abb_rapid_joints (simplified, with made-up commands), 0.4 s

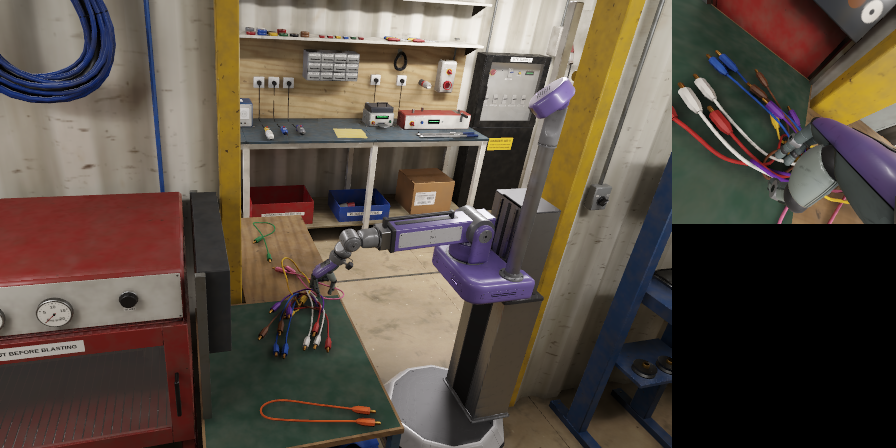R joints -1 88 20 -7 -59 14, 634 11 87, -14 3 -99, 97 -19 -14, 26, tips 15 27 122, 24 68 123, 6 68 123, -9 31 78, -18 32 70. Torso joints 703. Base. Camera 1098 1494 1157, -28 -85 -45, -96 28 8
MoveAbsJ [-1.2,87.6,20.1,-6.7,-59.3,14.1], v10, fine, tool0;
g_MoveTo 26.2;
Set_thumb [15.1,26.9,122.1];
Set_index [23.7,67.9,123.4];
Set_middle [6.3,68.2,123.0];
Set_ring [-8.9,31.3,78.3];
Set_little [-18.3,31.9,70.2];
Set_torso [703.1];
Set_base [0.0,0.0,0.0];

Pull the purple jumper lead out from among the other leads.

MoveAbsJ [-1.2,86.7,19.6,-6.8,-58.4,14.2], v10, fine, tool0;
g_MoveTo 26.7;
Set_thumb [15.3,26.7,122.3];
Set_index [24.0,67.9,123.5];
Set_middle [6.3,68.5,123.1];
Set_ring [-9.0,31.5,77.4];
Set_little [-17.7,32.3,69.7];
